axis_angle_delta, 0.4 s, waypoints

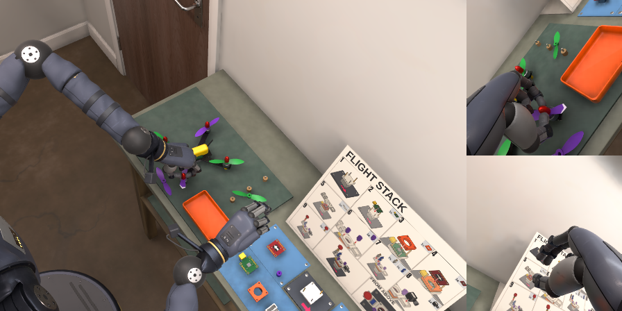R 598 -332 198, 82 1 -58, 58 0 82, 20, tips 15 29 124, 24 65 125, 6 65 125, -10 40 66, -21 39 60. L 571 -65 46, 3 -2 -100, -89 46 -3, 2, tips 15 -35 106, 19 -58 108, 6 -45 62, -10 -43 56, -22 -42 50. Camera 176 -637 1246, 39 38 -84, 76 -64 6

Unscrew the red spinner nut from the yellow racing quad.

right position: 0.0 0.0 0.0; gripper: 2.1; thumb: 0.0 -0.1 0.0; index: 0.0 0.0 0.0; middle: 0.0 0.0 0.0; ring: 0.0 0.0 0.0; little: 0.1 0.0 0.0
left position: 0.0 0.1 0.0; rotation: 0.02 0.01 1.00 8.2; gripper: 0.0; thumb: 0.7 -2.2 -1.4; index: 0.5 2.1 -1.5; middle: 0.0 -0.1 -0.1; ring: 0.0 0.0 0.0; little: 0.0 0.0 0.0
